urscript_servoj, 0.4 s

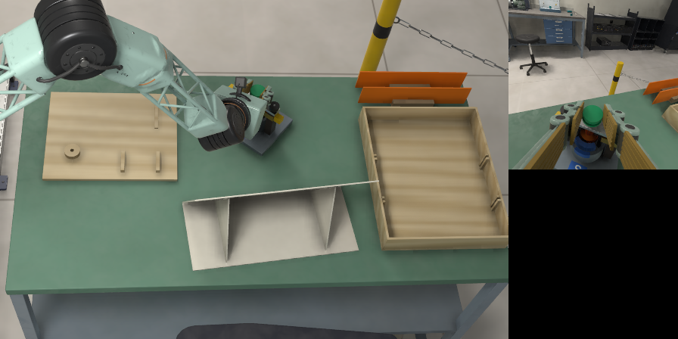R joints 12 55 93 105 41 37, 1078 -12 157, 67 50 -55, 60 -80 0, 38. Torso joints 155. Base. Camera 249 -1007 1740, 37 42 -83, 84 -53 10
servoj([0.2172, 0.9591, 1.6306, 1.8402, 0.7178, 0.6495])
rq_move(199)
set_torso([0.155])
set_base([0.000, 0.000, 0.0000])

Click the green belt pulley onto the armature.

servoj([0.2154, 0.9493, 1.6307, 1.8212, 0.7058, 0.6711])
rq_move(215)
set_base([0.000, 0.000, -0.0001])
